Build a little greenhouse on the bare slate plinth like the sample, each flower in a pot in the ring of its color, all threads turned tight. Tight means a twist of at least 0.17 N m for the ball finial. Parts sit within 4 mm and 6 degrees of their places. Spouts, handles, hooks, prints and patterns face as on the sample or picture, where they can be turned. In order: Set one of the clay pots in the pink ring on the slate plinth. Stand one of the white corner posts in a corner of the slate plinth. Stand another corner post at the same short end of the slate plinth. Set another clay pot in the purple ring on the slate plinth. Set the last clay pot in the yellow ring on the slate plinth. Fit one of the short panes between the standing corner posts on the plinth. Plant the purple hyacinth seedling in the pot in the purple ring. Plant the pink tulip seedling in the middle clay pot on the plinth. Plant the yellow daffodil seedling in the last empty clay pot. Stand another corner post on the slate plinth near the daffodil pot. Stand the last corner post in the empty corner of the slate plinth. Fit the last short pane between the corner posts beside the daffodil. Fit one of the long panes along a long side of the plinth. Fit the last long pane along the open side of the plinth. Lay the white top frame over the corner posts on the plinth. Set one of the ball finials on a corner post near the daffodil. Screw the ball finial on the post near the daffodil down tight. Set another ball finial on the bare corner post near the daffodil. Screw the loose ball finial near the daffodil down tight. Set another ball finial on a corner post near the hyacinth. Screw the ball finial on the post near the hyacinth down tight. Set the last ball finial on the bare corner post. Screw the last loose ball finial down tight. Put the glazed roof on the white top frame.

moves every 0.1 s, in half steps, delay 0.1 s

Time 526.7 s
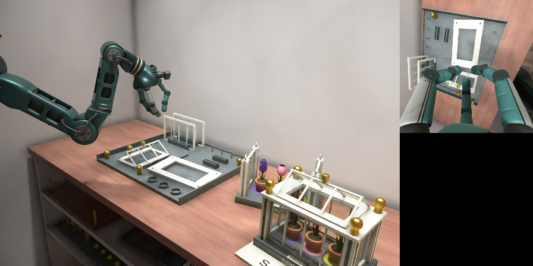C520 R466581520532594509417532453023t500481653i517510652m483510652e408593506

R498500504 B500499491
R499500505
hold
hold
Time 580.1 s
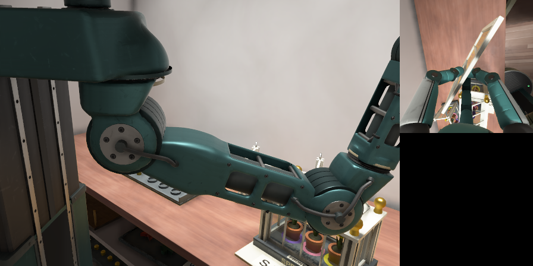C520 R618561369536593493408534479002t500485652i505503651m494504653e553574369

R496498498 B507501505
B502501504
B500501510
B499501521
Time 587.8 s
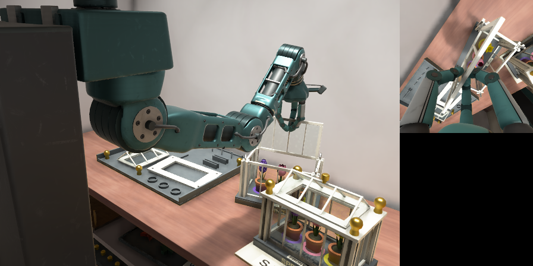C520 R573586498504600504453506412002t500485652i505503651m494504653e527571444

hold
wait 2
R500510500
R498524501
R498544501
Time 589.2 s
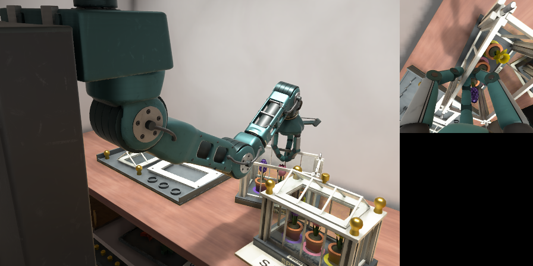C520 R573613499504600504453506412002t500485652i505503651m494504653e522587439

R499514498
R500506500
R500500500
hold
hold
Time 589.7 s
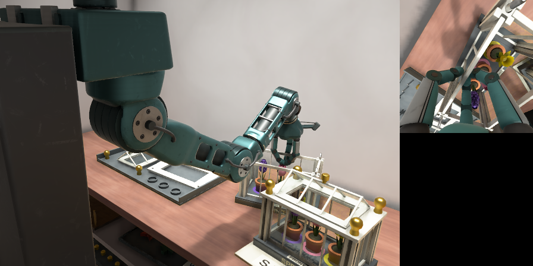C520 R573615498505600504453506412002t500485652i505503651m494504653e521589438

R500500500
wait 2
Rt500505498i495497497m507496496
Rt500501500i499500500m501500500
Rt500499500i501500500m499500500
Rt500498500i501501500m499501500
Rt500498499i502501499m498501499
Rt500498499i502501499m498501499
Rt500493500i510506501m491505500
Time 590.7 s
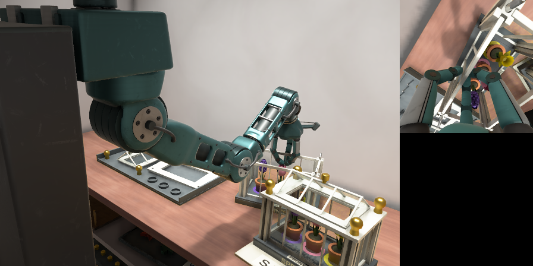C520 R573615498505600504453506412008t500482652i507504651m491505653e521589438

Rt500494500m491505500
Rt500497500i508505501
Rt500502500
hold
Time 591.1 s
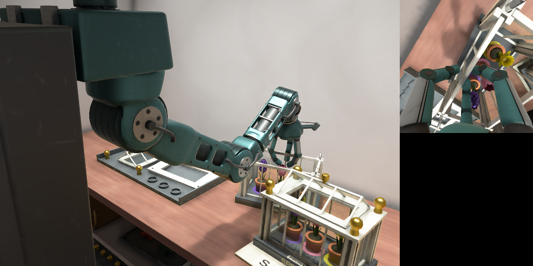C520 R573615498505600504453506412025t500477652i516509652m483510652e521589438

hold
R500488500
R500474500
R500460500
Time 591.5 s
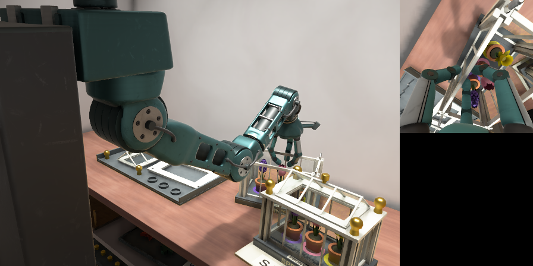C520 R573614498505600504453506412024t500479652i517510652m482510652e521589439

R500456500
R500460500
R500474500
R500488500
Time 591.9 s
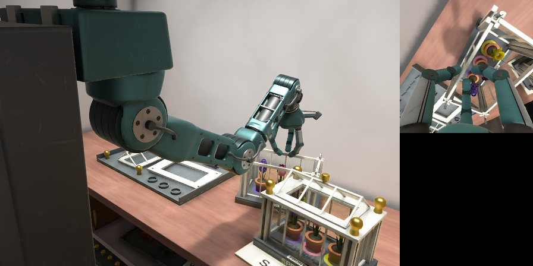C520 R573606498505600504453506412024t500479652i517510652m482510652e523585440

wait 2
Ri501501500
Rt500491503i508505503m492505503
Rt500473506i526515506m474515506
Rt500450503i543525503m457525503
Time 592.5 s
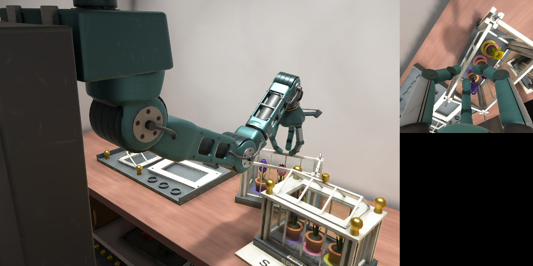C520 R573605498505600504453506412028t500477653i519511653m481511653e523584441

Rt500448497i546527497m455526497
Rt500466495i533519494m468519494
Rt500483496
Rt500493498
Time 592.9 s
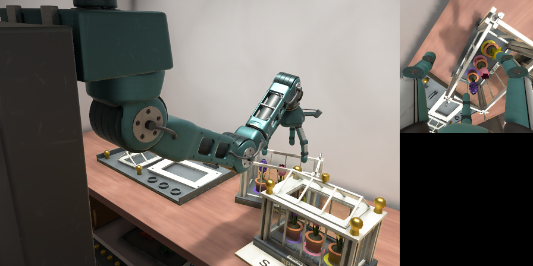C520 R573605498505600504453506412138t500421654i567539655m434538655e523584441

Rt500496499
hold
R498498501t500507500i497498500m502499500
R489492502500498500500t500514500i492496500m507496500
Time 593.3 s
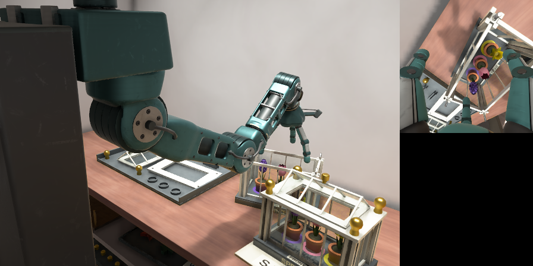C520 R573605498505600504453506412148t500414652i573542652m428542653e523584441

R480484505500494500500i489494500m510494500
R458478512501490502500t500509500i490494500m509495500
R438476517499486503500t500506500i490494500m509495500
R416484523498480501500t500505500i490494500m509495500
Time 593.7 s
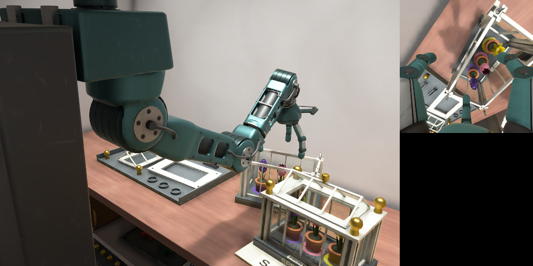C520 R569602500505600505457506410127t500429653i562536653m437536653e522584442

R403492529498476501500t500505500i490494500m509495500
R397500530498474501500t500506500i490494500m509495500
R396504528498474501500t500507500i490494500m509495500
R396504528499474503500t500508500i490494500m509495500
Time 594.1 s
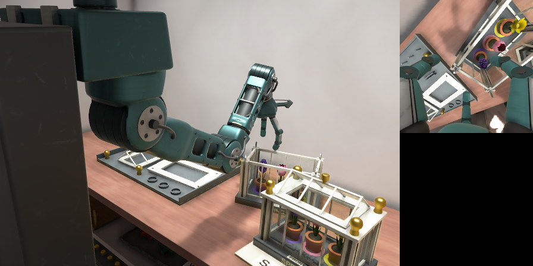C520 R549600505504600504472505404105t500436653i550529653m448530653e513587446

R396506528499474503500t500508500i490494498m510494500
R398512529499474503500t500508500i490494493m510494498
R400522528498476501500t500508500i490494489m510494493
R400528528498476501500t500508500i490495487m510494488
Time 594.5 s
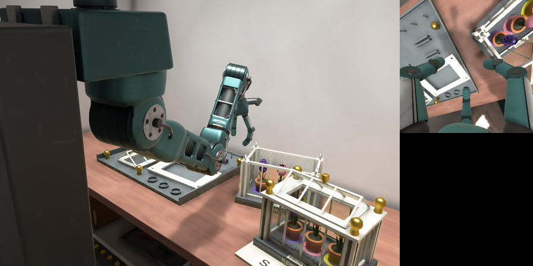C520 R528601511502600505490505401080t500446653i538522650m459524653e503591450

R402532527499476503500t500511495i496498493m509495486
R402536527499476503500t500512491i497498495m503498494
R402536527499476503500t500511488m502499495
R402536527501476502500t500509491i499500499m501500499
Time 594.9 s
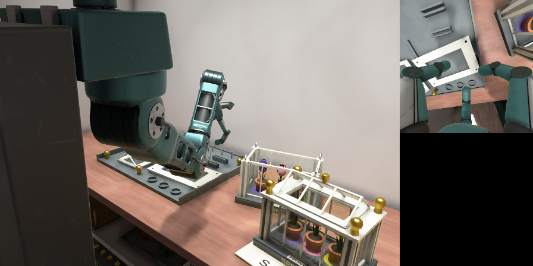C520 R507608517500600504508504400055t500459648i529517639m471517639e492596451

R403536526501476502500t500505500i496498497m505497496
R403538526498476501500t500497504i500500499m501500499
R402536527498476501500t500499499
R402534527501476502500t500502494i501501500m499500500
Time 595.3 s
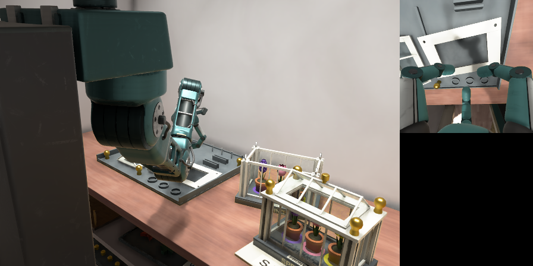C520 R486616523499600503525503403046t500466643i526515636m474515636e482598452

R403538526501476502500t500503494i501501500m499501500
R416544523501480502500
R432550518501484502500t500500499
R458552512501490502500t500500499
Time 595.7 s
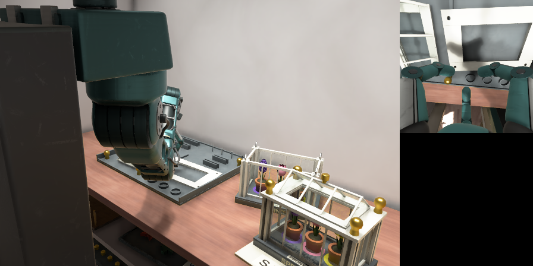C520 R466624528498600502541503409048t500467638i528516636m472516636e472598453

R480550505500494500500
R494538501
R498526501
R500512500501500502500
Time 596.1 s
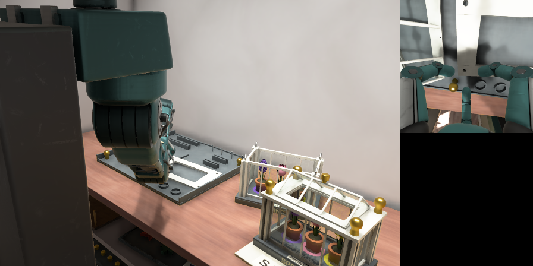C520 R460634530498600502546503411048t500467637i528516636m472516636e470600451

hold
hold
hold
hold
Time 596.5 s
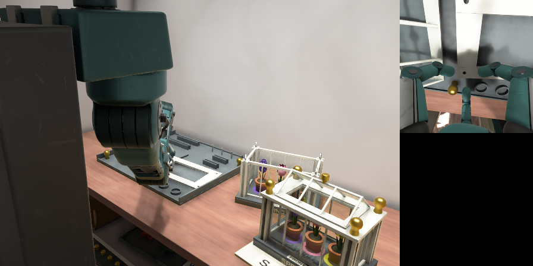C520 R460636530497600502546503411048t500467637i528516636m472516636e470601451

R501508502
R501516502
R502524499
R502528499
R500524500
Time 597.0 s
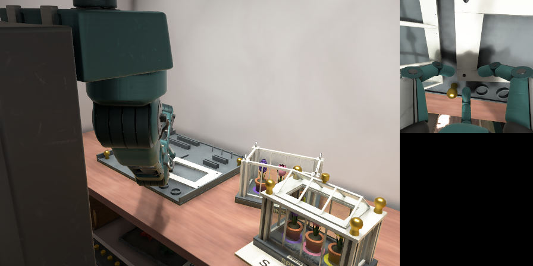C520 R460639530497600502546503411048t500467637i528516636m472516636e470602450

R501514502
R500506500
hold
hold
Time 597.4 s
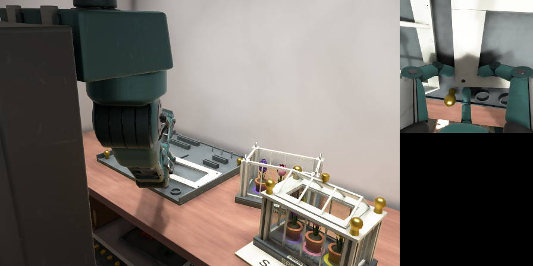C520 R460642530497600502546503411048t500467637i528516636m472516636e470603449

R500500500
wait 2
Rt500505500i496497501m504497500
hold
Rt500499500i500500501
Ri501501499m504498500
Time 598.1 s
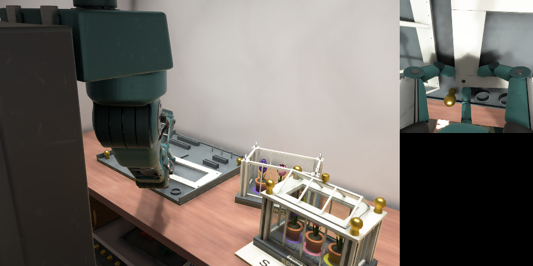C520 R460642530497600502546503411043t500469638i527515637m475514636e470603449

Rm504497500
Rt500502499i498499499m503499499
Rt500507497i491495496m507496495
Rt500511495i485492493m512493491
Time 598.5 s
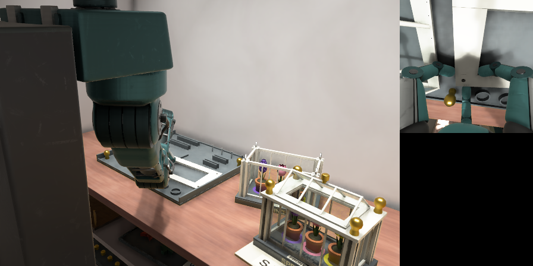C520 R460642530497600502546503411043t500468637i528516637m478513636e470603449

Rt500511495i484491492m514492491
hold
R500494500m512493493
R500484500
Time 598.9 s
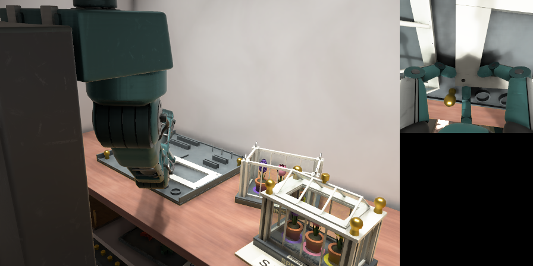C520 R460642530497600502546503411039t500471636i527515636m480512635e470603449

R500468500
R500456500t500507497i487493494m510495495
R500450500t500504498i489494495m507496496
R502450499t500505498i488493494m508496496
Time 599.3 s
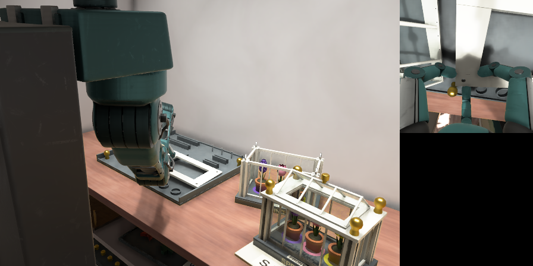C520 R460635530497600502546504411039t500472635i527516637m480512635e470601451

R502458499t500506497i486492492m509495495
R500470500t500508497i484491491m511494494
R500484500t500508496i483491490m512494493
R500492500m512494493
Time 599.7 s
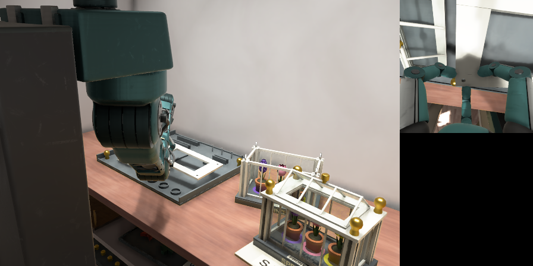C520 R460628530497600502545504411039t500472635i527516637m480512635e470599453

Ri484491490m512494493
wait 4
R500500500t500508497m512495494
Rm512495494e498494497
Ri483491490m512495494e499490494
Ri483491490m512495494e499486494
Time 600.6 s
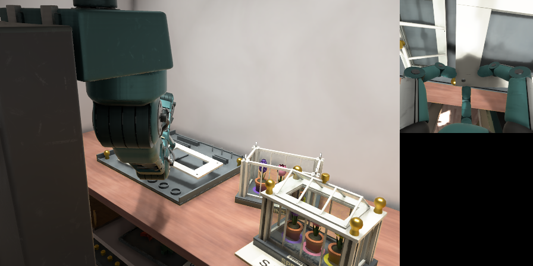C520 R460627530497600502545503411038t500472635i527516637m480512635e470598453

Ri483491490m512495494e499486491
Ri483491489m512495493e499482491
R500502500i483491489m512495493e499480491
Ri483491489m512495494e499476491
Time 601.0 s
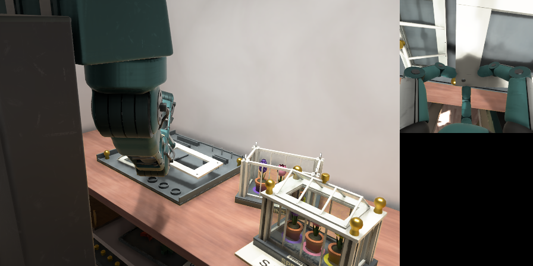C520 R460627530497600502546503411038t500472635i527516637m480512635e470594452

Ri483491490m512495494e498474489
Ri483491489m512495494e498472489
Ri483492489m512496494e498472489
Ri483492489m512496494e499470491
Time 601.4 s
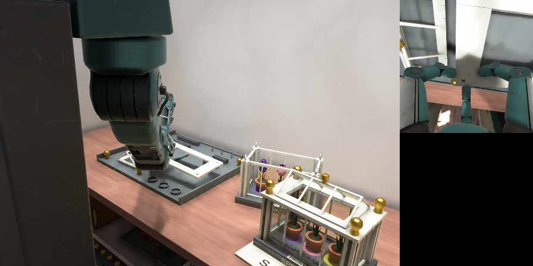C520 R460628530497600502545503411038t500472635i527515637m480512635e470589450

Ri483492489m512496494e499468491
Ri483492489m512496494e499468491
Ri483492489m512496494e499468491
Ri483492489m512496494e499466494
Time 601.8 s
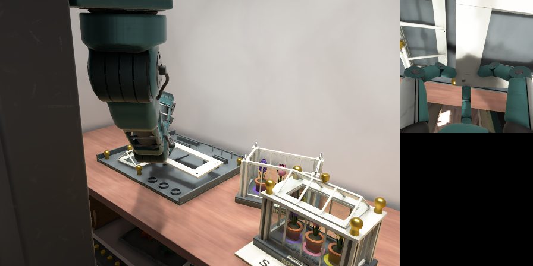C520 R460628530497600502546503411038t500472635i527515637m480512635e470582448

Ri483492489m512496494e499464494
Ri483492489m512496494e500462496
Ri483492489m512496494e500462496
Ri483492489m512496494e499462498
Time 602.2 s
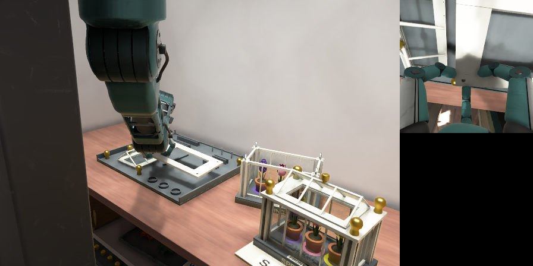C520 R460628530497600502546503411038t500472635i527515637m480512635e470575447

Ri483492489m512496494e499462498
R500498500i483492489m512496494e500460500
Ri483492489m512497494e498458501
Ri483492489m512497494e499460503
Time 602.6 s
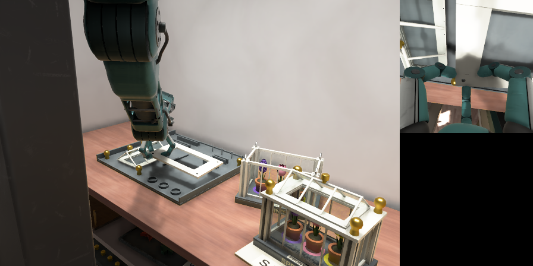C520 R460628530497600502546503411038t500472635i527515637m480512635e470566447

Ri483492489m512497494e499470503
R500498500i483492488m512497494e498478501
R500496500i482492488m512497494e500486500
R500496500i482492488m512497494e500492500
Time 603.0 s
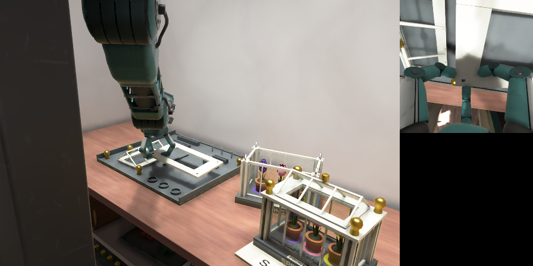C520 R460628530497600502546503411038t500472635i527515636m480512635e470560448

Ri483492489m512497494e500496500
Ri483492489m512497494
Ri483492489m512497494
Ri482492489m512497494
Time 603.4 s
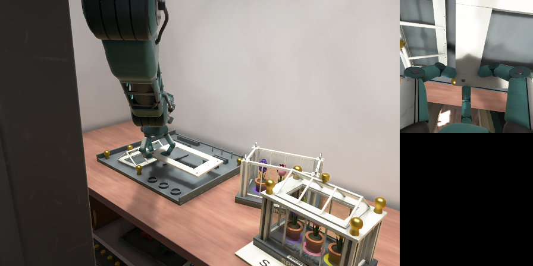C520 R460627530497600502546503411038t500472636i527515636m480512635e470558448

Ri482492489m512497495
R502496499i482492489m512497495
R507488496i482492489m512497495
R515476491501498497500i482492489m512497494
R526458484i482492489m512497494
R536440478499498498500t500508497i482492488m512497494
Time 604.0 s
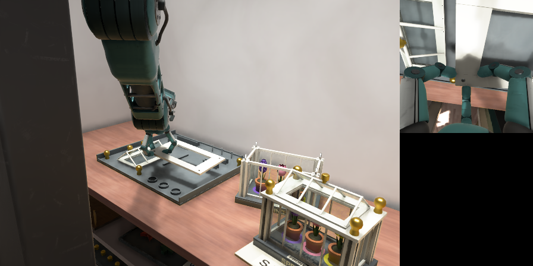C520 R463624529498600503546503411038t500472636i527515636m480512635e471560446

R546424472499496498500i482492488m512497494
R553416468498496497500i482492488m512497494
R555412467496496498500i482492489m512497494
R557412467496494498500i483492489m512497494
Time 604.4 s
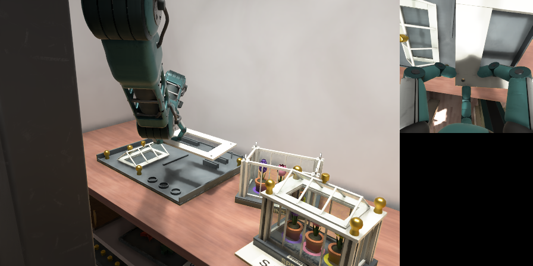C520 R472608523499600502548503412038t500471636i526515636m480512635e474564442

R564422463498494497500i483492489m512498494
R573436458498494497500i482492489m512498494
R583462452496494498500i482492489m512498495
R590486448496492498500i482492489m512498495
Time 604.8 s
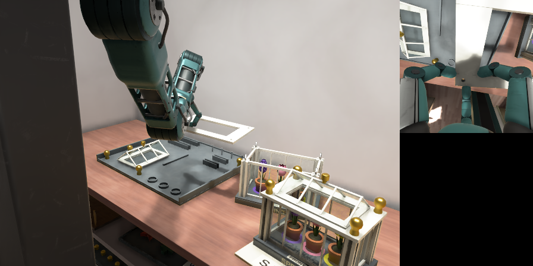C520 R486593515500600502552501415038t500471636i526515636m480512635e481564441

R595502445498492497500i482492489m512498495
R593506446498492497500i482492489m512498494
R593506446498492497500i482492489m512498495
R593506446498492497500i482492489m512498495
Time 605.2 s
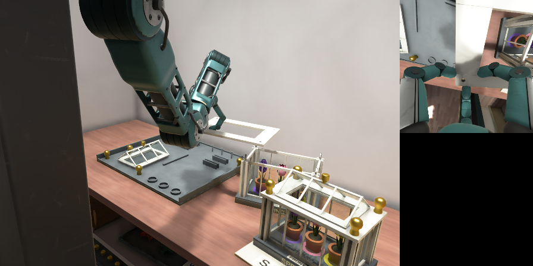C520 R506594503502600500557499418038t500471636i526515636m480512635e490566435

R593508446497492495500i482492489m512498495
R592510447497492495500i482492489m512498495
R585510451498492497500i482492489m512498495
R576510456498494497500i482492489m512498495
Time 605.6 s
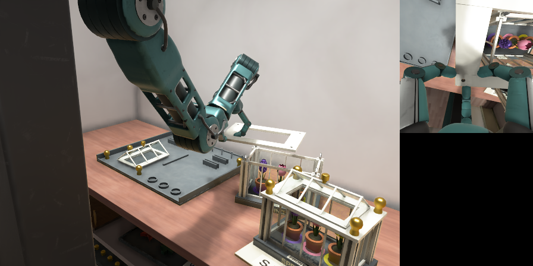C520 R525595492504600499562497421038t500471636i526515636m480512636e499567430

R563510464498496497500i482493489m512498495
R546510472498496497500i482493489m512498495
R531510481i482493489m512498495
R520506490i482493489m512498495
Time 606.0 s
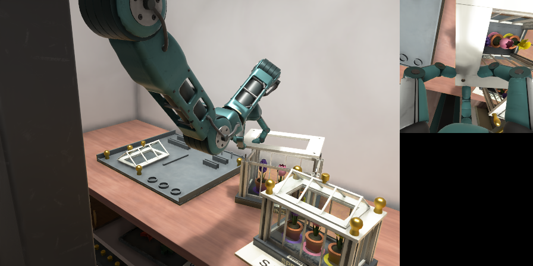C520 R537598484505600498564495424038t500471636i526515636m480512636e505566427

R510502497i482493489m512498495
Ri482493489m512498495
Ri482493489m512498495
Rt500507497i482493489m512498495
Ri482493489m512498495
Ri482493489m512498495
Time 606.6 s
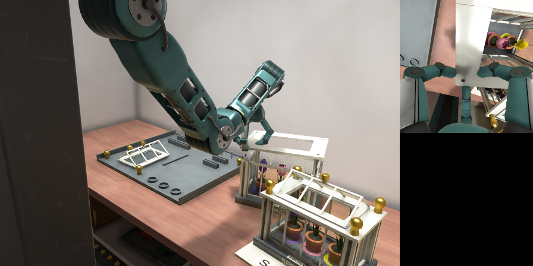C520 R539599484506600498564495424038t500471636i526515636m480512636e506565426

Ri482493489m512498495
Ri482493489m512498495
R499500498i482493489m512498495
R501502497501500502500i482493489m512498495
R502506499500500504500i482493489m512498495
R503512501500500507500i482493489m512498495
R500516500498498508500i482493489m512498495
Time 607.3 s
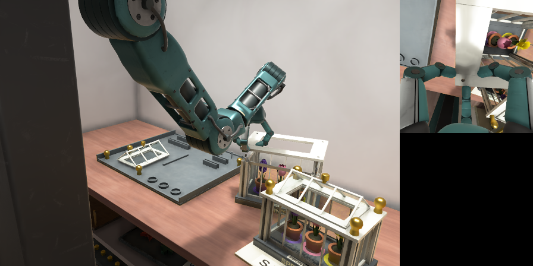C520 R539600483503600498564497424038t500471636i526515636m480512636e507565426

R500516500i482493489m512498495
R500512500i482493489m512498495
R499506498500500500500i482493489m513498495
Ri482493489m513498495
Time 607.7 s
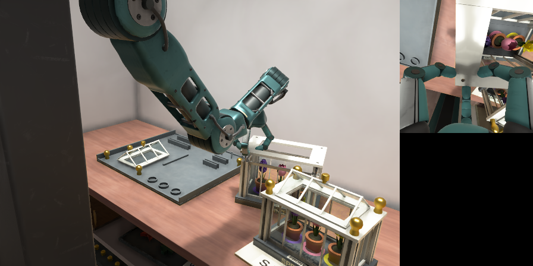C520 R539603484500600497565498424038t500471636i526515636m480512636e508565426

Ri482493489m513498494
Ri482493489m513498494
Ri482493489m513498494
Ri482493489m513498494
R500498500i482493489m513498494
Ri482493489m513498494
Ri482493489m513498494
R501502502i482493489m513498494
R501504502498500501500i482493489m513498494
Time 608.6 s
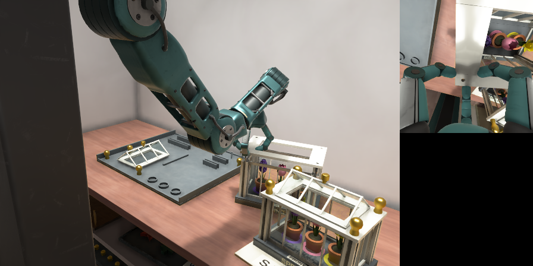C520 R539603483500600498565498424038t500471636i526515636m480512636e508565426

R501504502i482493489m513498494
R500506500i482493489m513498494
R500508500i482493489m513499494
R499510498i482493489m513499494
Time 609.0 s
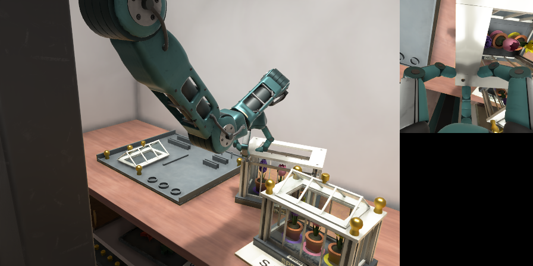C520 R539604484499600497565498424038t500471636i526515636m480512636e508565426

R500508500i482493489m513499494
R500506500i482493489m513499494
R500504500i482493489m513499494
Ri482493489m513499494
